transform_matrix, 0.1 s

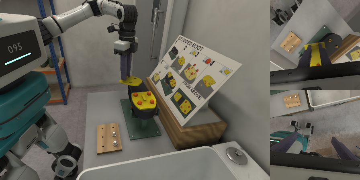R 236 -229 447, 0 0 -100, 0 -100 0, 128. L 453 211 223, 0 0 -100, 32 95 0, 27. Base. Camera 549 -387 536, -7 84 -54, 99 12 6
right matrix: 1.000 0.000 0.000 0.236 0.000 -1.000 0.000 -0.229 0.000 0.000 -1.000 0.447; gripper: 0.128
left matrix: -0.948 0.318 0.002 0.453 0.318 0.948 -0.003 0.211 -0.003 -0.002 -1.000 0.223; gripper: 0.027
base: 0.000 0.000 0.000

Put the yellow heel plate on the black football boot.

left matrix: -0.988 -0.155 0.002 0.463 -0.155 0.988 -0.007 0.217 -0.001 -0.007 -1.000 0.223; gripper: 0.000
